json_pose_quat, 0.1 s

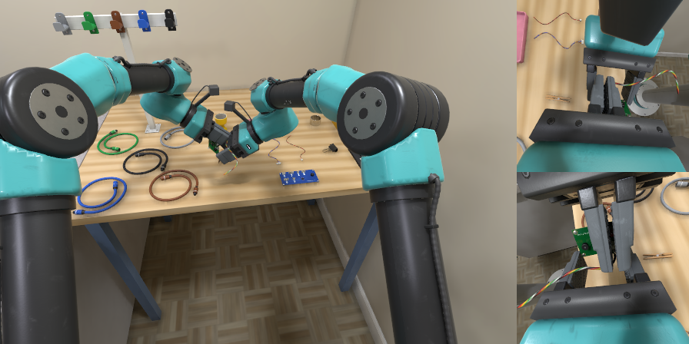R 683 75 130, 0 84 -54, 100 1 0, 56. L 700 77 166, 0 -77 -64, -100 2 -2, 4. Camera 54 -3 608, 74 -3 -67, -4 -100 0
{"right": {"position": [0.683, 0.075, 0.130], "rotation": [0.338, -0.619, -0.623, -0.338], "gripper": 0.056}, "left": {"position": [0.700, 0.077, 0.166], "rotation": [0.298, 0.629, -0.650, 0.306], "gripper": 0.004}}

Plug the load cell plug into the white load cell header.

{"right": {"position": [0.684, 0.073, 0.132], "rotation": [0.334, -0.620, -0.622, -0.342], "gripper": 0.053}, "left": {"position": [0.697, 0.076, 0.167], "rotation": [0.298, 0.628, -0.651, 0.304], "gripper": 0.000}}
